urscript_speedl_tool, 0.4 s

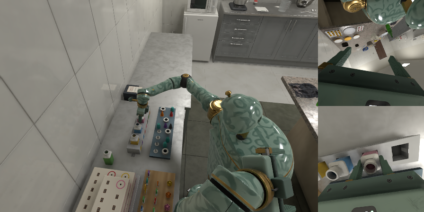R -125 940 869, -15 99 2, 14 0 99, 46. L 280 409 189, 81 48 34, -4 -54 84, 110. Base. Camera 1846, 0 69 72, 100 0 0

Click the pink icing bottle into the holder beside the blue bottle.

speedl(in_tool([0.001, 0.001, 0.003, -0.02, 0.00, -0.01]), a=5) # right
rq_move(103) # right
speedl(in_tool([0.000, 0.000, 0.000, 0.00, 0.00, 0.00]), a=5) # left
rq_move(0) # left
set_base([0.000, 0.000, -0.002])
